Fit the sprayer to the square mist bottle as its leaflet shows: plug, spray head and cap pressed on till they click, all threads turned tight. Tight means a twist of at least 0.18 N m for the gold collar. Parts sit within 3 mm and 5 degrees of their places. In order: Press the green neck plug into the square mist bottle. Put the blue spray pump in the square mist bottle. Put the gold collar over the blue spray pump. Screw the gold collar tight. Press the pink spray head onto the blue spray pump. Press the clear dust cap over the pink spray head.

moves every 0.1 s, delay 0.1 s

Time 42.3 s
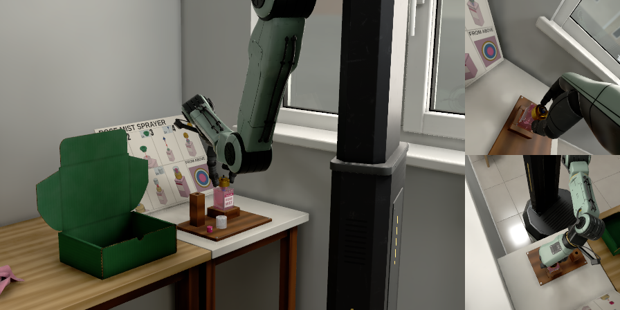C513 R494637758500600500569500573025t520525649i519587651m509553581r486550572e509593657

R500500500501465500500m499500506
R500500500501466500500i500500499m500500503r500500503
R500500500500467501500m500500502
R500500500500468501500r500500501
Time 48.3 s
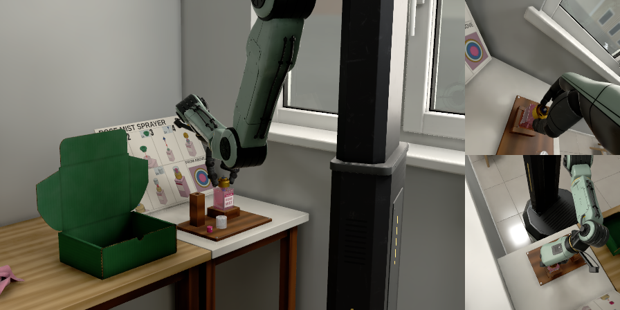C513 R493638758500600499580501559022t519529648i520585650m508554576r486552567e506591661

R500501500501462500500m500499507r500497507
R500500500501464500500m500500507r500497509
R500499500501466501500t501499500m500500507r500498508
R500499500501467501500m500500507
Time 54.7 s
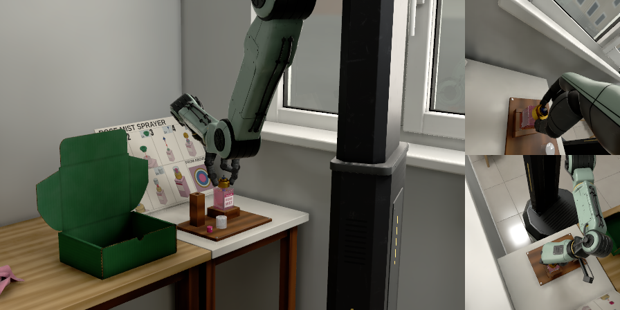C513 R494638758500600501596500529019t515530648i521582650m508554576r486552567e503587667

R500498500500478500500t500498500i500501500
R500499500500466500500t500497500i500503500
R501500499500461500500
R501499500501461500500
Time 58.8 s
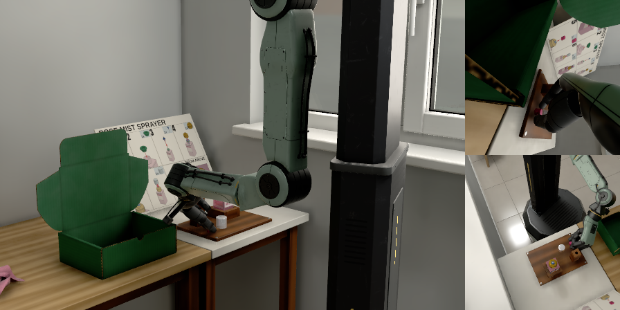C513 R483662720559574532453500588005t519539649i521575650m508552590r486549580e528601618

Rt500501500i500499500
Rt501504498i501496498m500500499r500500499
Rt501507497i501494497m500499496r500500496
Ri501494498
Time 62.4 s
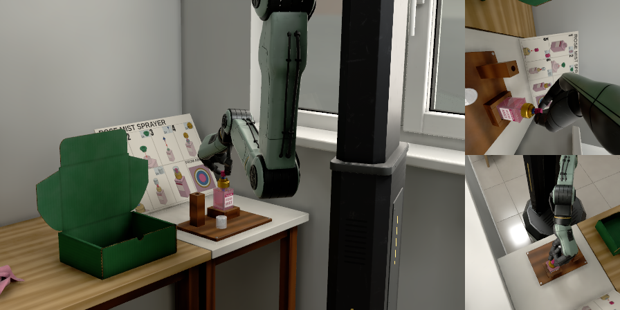C513 R493630756532574559412499548002t520542648i521572650m508553578r486551569e523601629

hold
hold
R500502499t501510498i501489497
R500505499t502514496i502485495
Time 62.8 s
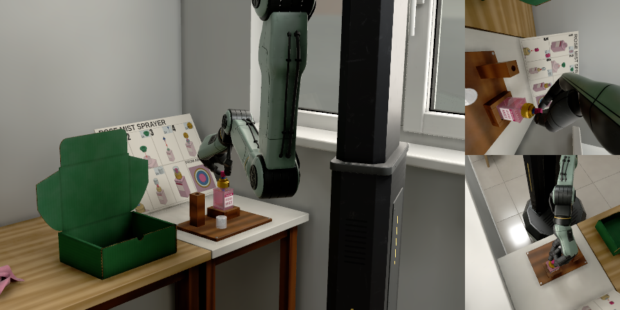C513 R493630757532574559412499548002t520542648i521572650m508553578r486551569e523601629

R500507500t502515496i502485495m500500499r500501499
R500508500i503485495m500501498
R500509500
R500510500t505514496r500500499
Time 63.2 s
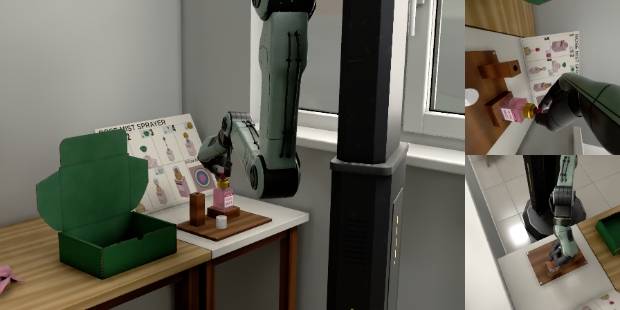C513 R493632757532574560412498548001t518543648i521572650m508554577r486552568e523601629

hold
hold
hold
R500505500t503507498i501492498
R500501500t500501500i500500501
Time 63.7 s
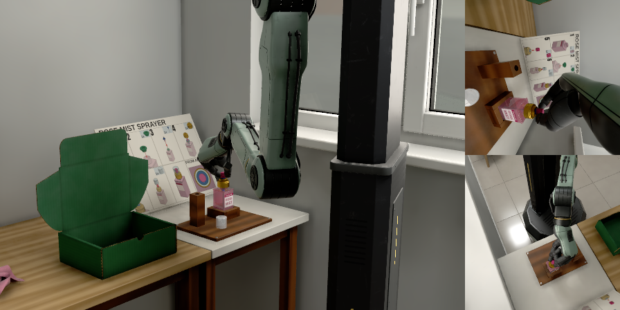C513 R493632757532574560413498548001t517543648i522572650m508554576r486551567e523601629

R500500500t500499500i500501500
R500498500
R500496499t501499500i500501499
R499495498t500502500i500498500
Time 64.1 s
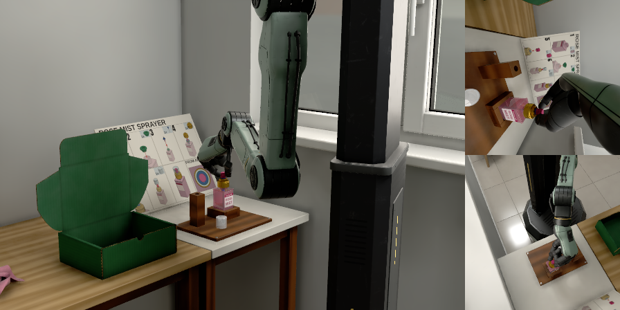C513 R493631756532574559412499548004t517541649i522574650m508554576r486551567e523601629

R499495494500499499500t500499500i500502500
R499496489500498499500t500493500i499505500m500500502r500499503
R498501478500497500500t501489500i498510500m500498505r500499506
R497507468501496501500t502487500i498511500m500498509r500499506
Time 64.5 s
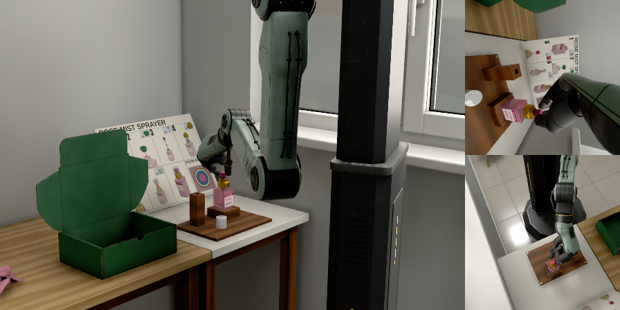C513 R492630753531574560411500546009t517537649i521577650m508554577r486551569e524601627

R497512461501494500500t502490500i499509500m500499505r500499507
R497517457501493500500m500500503r500499506
R497521458501492500500m500500503r500498505
R498525461501492500500
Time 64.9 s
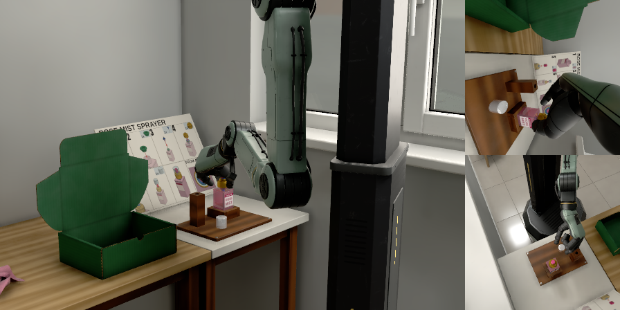C513 R490636735525573563408499538025t519526649i520587650m508552584r486549578e528601611

R499526468501493500500m500500505
R499527475501495500500m500500503r500500501
R501525487501496501500m500500503
R502521496500497501500
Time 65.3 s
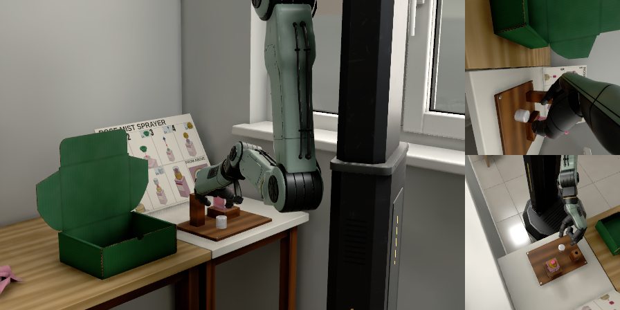C513 R489647722519572567404498529025t519525649i520588650m508552588r486548580e532598597

R502514502500498500500
R501508504
R501503503
hold
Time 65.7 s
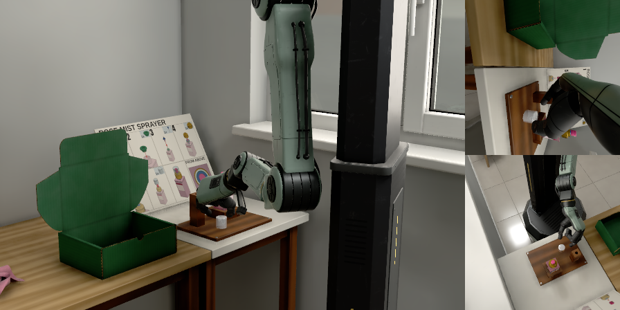C513 R490652723517572568404498527025t519525649i520588650m508552589r486548580e531598597

R500500500
hold
R500501501
R500504504
R501508508
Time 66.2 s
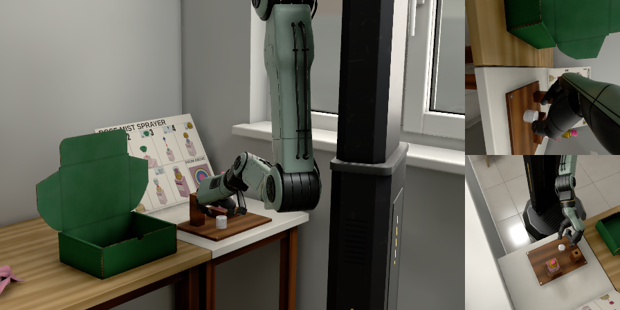C513 R490653724517572568404498527025t519525649i520588650m508552589r486548580e531599597

R503513512
R503515514
R503512512
R502507507t501502500i500497500
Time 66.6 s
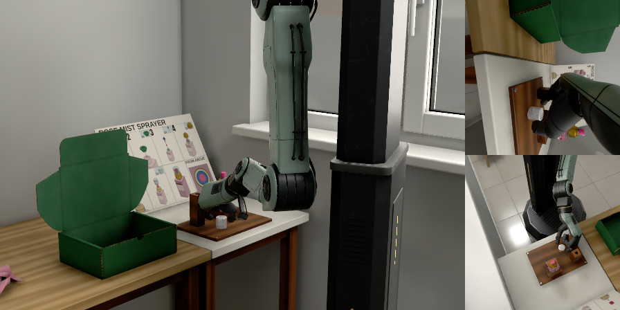C513 R491658729517572568404498527025t519525649i520588650m508552589r486548580e529600602

R501503503t500505500i500494500
R500501501500499500500i500494500
R500501500t500505500i500493500
Rt500504500i500493500
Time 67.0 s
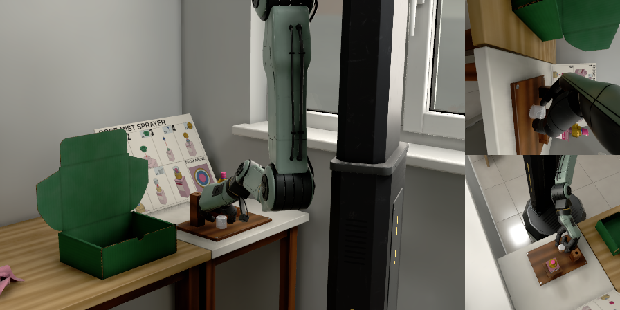C513 R492660730516572568403498526018t519530649i520582650m508552589r486548580e529600604

Rt500504500i501493500
Rt500501500i500497499
Rt501504499i501494498m500500499r500500498
Rt501508498i501492498m500499496r500500496
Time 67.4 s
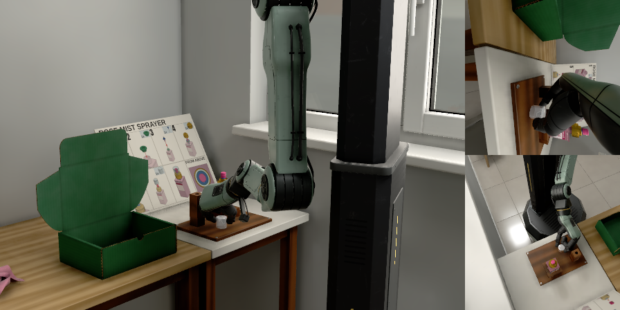C513 R492660730516572568403498526015t519531649i520578651m508552590r486548580e529600604

Ri501493498
Rt501509498i501493498m500500496r500500496
R500499500i501492498m500500496r500500497
R500494500m500500496r500500497
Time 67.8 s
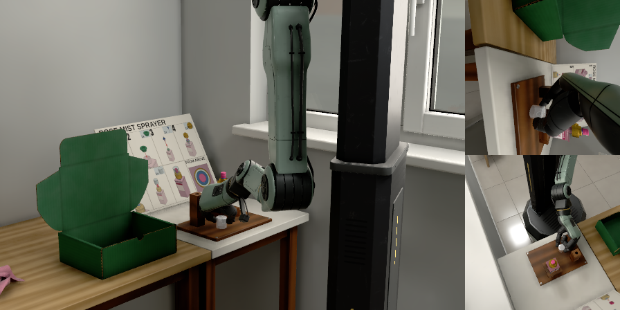C513 R492660730516572568403498526013t520532649i521577650m508552585r486548575e529600604

R500486501m500500496r500501497
R500474504
R500463507m500500496r500501497
R501456513
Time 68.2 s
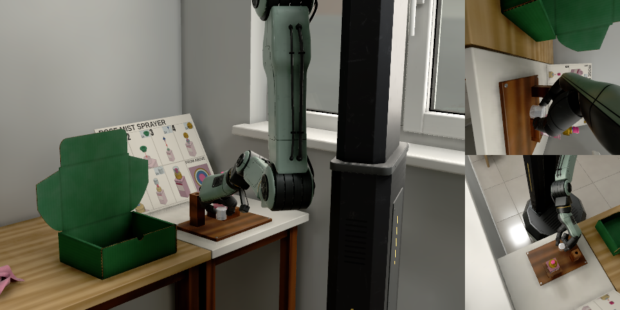C513 R492651731516572568403498526013t520532648i521577650m508552581r486549572e529600604

R501454520m500501497r500501497
R500456526
R501459530
R501465532m500502498r500502499
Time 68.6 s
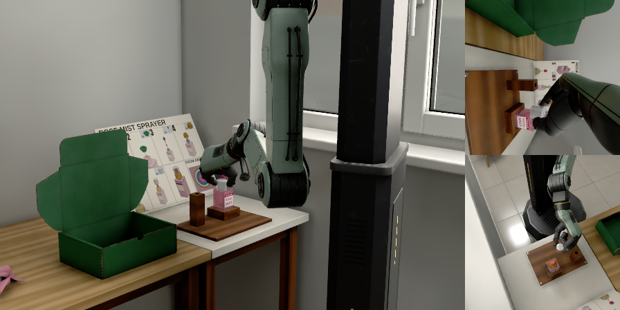C513 R492632740516572568403497526014t520532648i521577650m508553577r486550569e527601612

R501472532
R501482529
R501490524
R500498515
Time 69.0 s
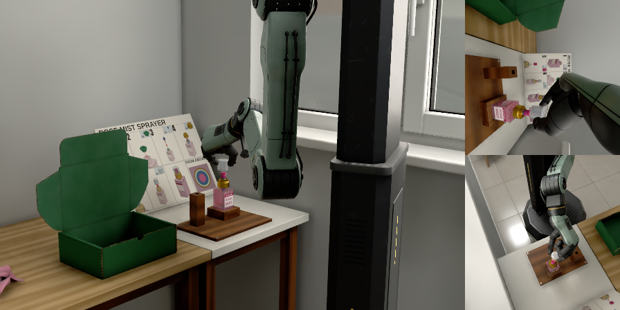C513 R493622754516572567403498526015t520532648i521577650m508554575r486552568e525601628

R500503506
R500503502
hold
R500501500
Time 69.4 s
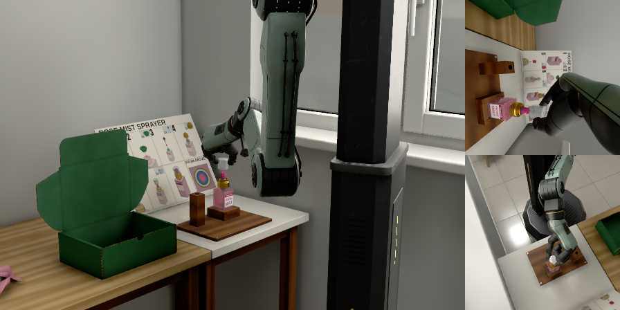C513 R493622757516572568403498526015t520532648i521577650m508554575r486552568e524601632

hold
hold
hold
R497508500498500493500t501512497i502488497m500499501r500499500
R494516501496500487500t501515496i502485496
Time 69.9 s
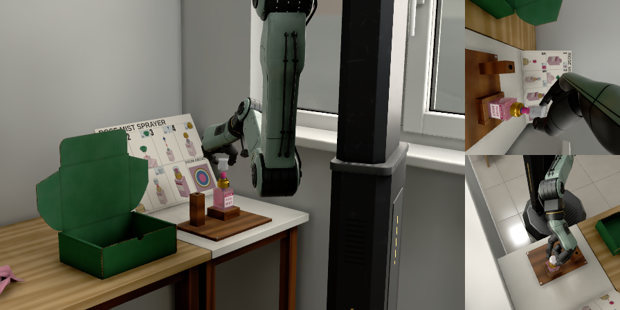C513 R493622757516572568403498526015t520532648i521577650m508554575r486552568e524601631

R495517501497500490500
R498514500499500495500
R501508499m500501499
R502504499500500501500
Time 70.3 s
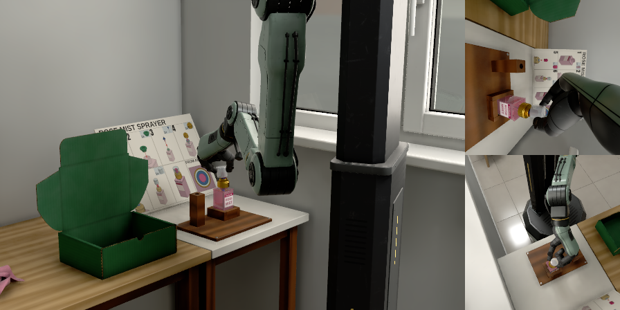C513 R491629757526571565404512526014t519533648i520577650m509553576r486551568e523600634

R504502499501500505500
R505501499502500508500
R504501499502500509500
R502502499502500508500
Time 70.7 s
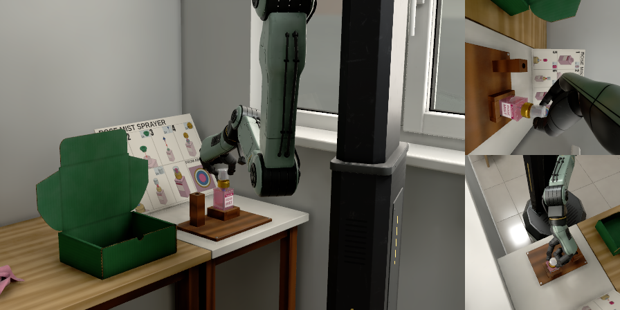C513 R493630757522572566404506526014t519533648i520578650m509554575r486551568e524601632

hold
hold
hold
R500502500t502516496i503483495r500501500
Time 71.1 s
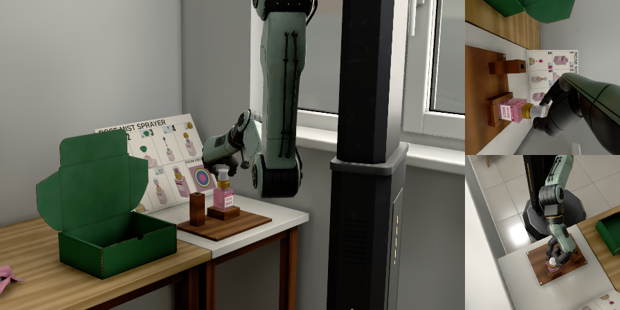C513 R493631757517572567403498526014t519533648i520578650m509554575r486551568e524601630

R500505500t502517496i503482495
R500507500
R500509499500500500500
R500511499
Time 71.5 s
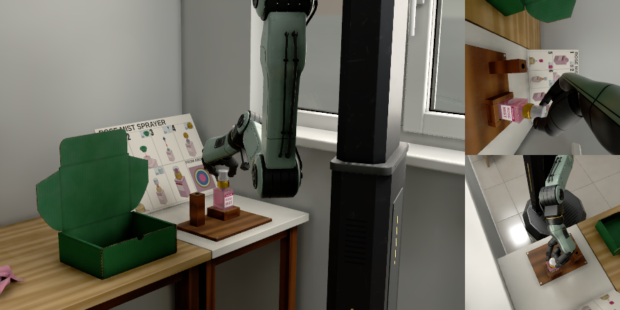C513 R493632757517572568403498526014t518533648i521577650m509554575r486552568e524601630

R500511500t505517496
R500510500
R500510500
hold
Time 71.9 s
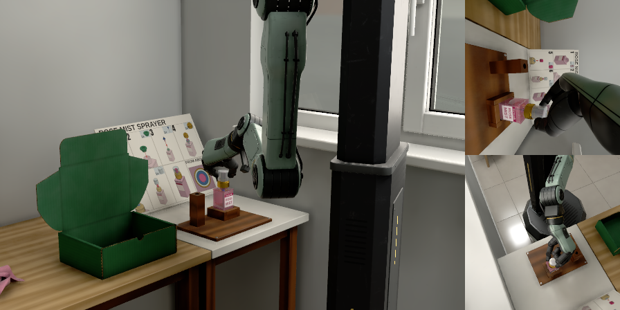C513 R493633757517571568404497526014t517533648i520578650m509554575r486552568e524601629

hold
R500505500t505513497i502486496
R500501500t502504499i501495499
R500499501t500499500i500501500
R500498500
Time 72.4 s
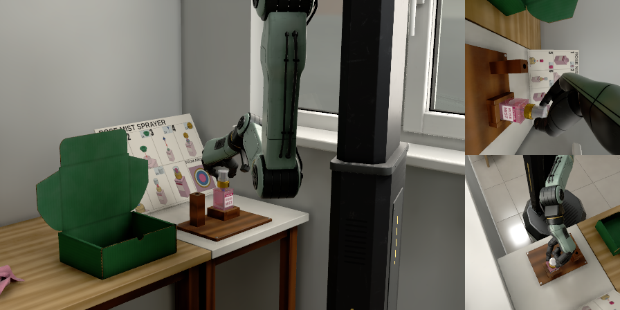C513 R493632757517572568403498526015t517532648i520578650m509554575r486552568e524601629

R500496499i500501500
R500495497t499500500i500501500
R499491494t500497500i500503500
R500486490t501493500i499508499m500499504r500498503
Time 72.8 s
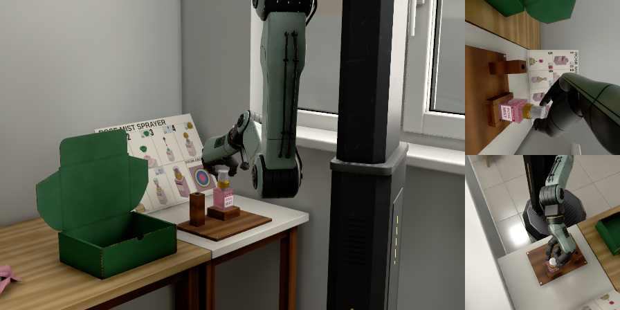C513 R493631756517572567403498526017t517531648i520580651m509554575r486552568e524601629

R502475484t502490500i499510499m500498508r500497507
R505466478t502489500i499511499m500498509r500497508
R507461476t502491500i500509500m499499509r500498508
R507461477m499500506
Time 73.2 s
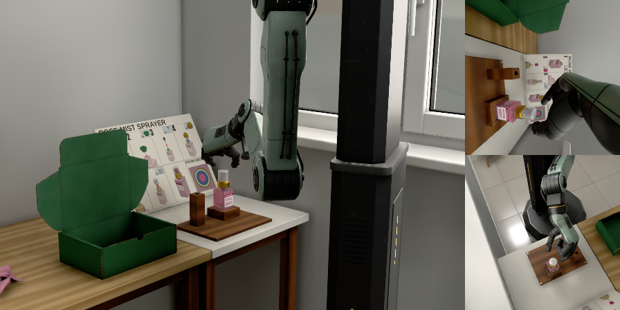C513 R494621749517572568403498526031t518522648i519590650m509552582r486549574e525601625

R506467481m500500504r500500503
R505475486
R503483491m500500501r500500501
R502489494
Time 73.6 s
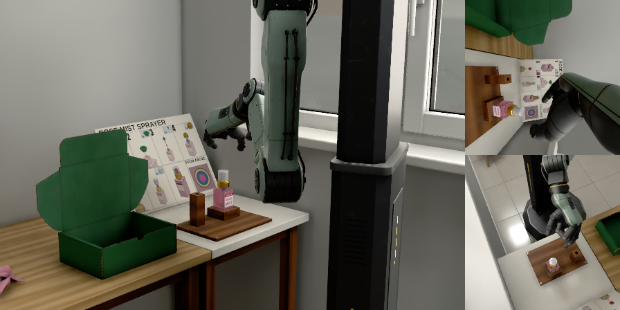C513 R496606741517572568403498526039t520516648i520595650m508552589r486548579e525601622

R501495497
Rt500501500
hold
hold
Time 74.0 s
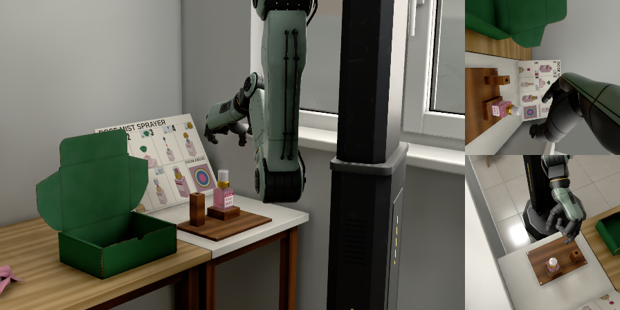C513 R497603739517572567403498526039t520516648i520595650m508552589r486548579e525601622

hold
hold
hold
hold
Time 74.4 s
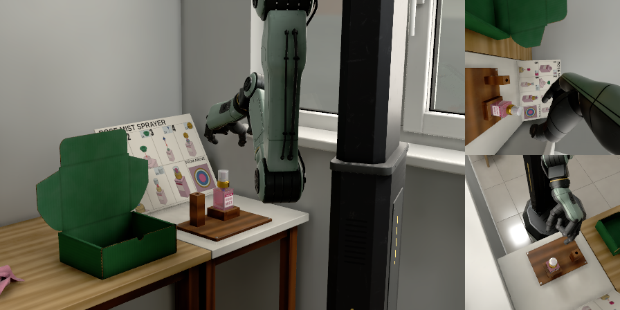C513 R497603739517572567403498526038t520517648i520595650m508552589r486548579e525601622

hold
hold
hold
hold
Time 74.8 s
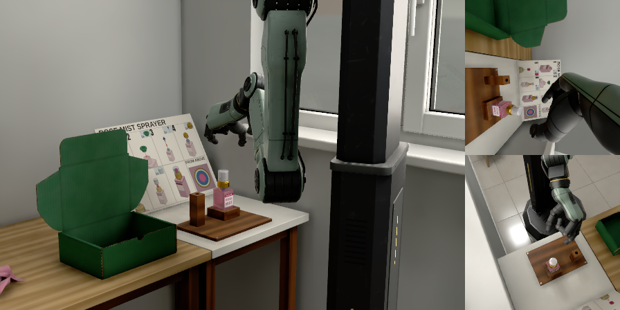C513 R497603739517572567403498526038t520517648i520595650m508552589r486548579e525601622

done
